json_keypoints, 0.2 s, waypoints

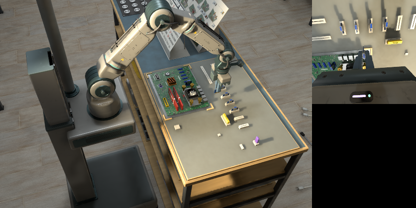R 598 -68 117, 0 0 -100, -2 -100 0, 7. Base. Camera -25 -1017 1257, 20 63 -75, 95 -32 -1
{"arm": {"points": [597.9, -68.0, 237.2, 598.5, -54.4, 117.2, 598.0, -81.1, 117.2]}, "base": [0.0, 0.0, 0.000]}

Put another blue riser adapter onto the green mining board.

{"arm": {"points": [546.5, 41.0, 237.0, 545.8, 51.4, 117.0, 545.4, 31.4, 116.9]}}
